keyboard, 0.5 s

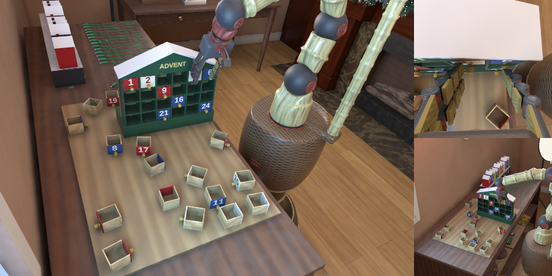R 46 523 948, -17 91 38, 91 0 42, 59. Camera 778, 7 65 76, 99 -11 0

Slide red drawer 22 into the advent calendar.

> d32 f27 s46 q8
